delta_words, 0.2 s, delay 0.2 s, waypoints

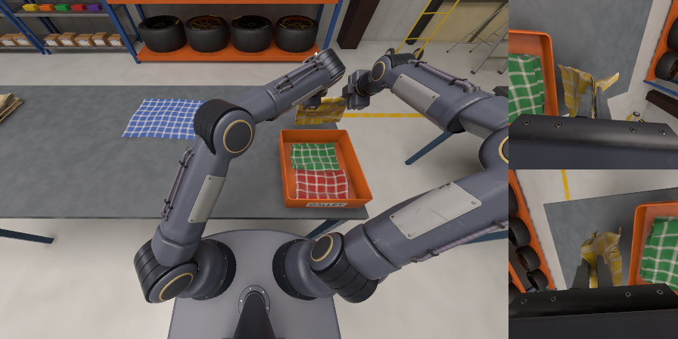R 334 412 565, -5 82 58, 0 58 -82, 10. L 192 412 565, 5 82 57, 1 -57 82, 4. Base. Head 0 58. Camera 1452, 0 85 53, 100 0 0

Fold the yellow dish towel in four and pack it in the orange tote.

R right 1 close 5 L right 0 tipaway 0 close 4 B500499500 E500500
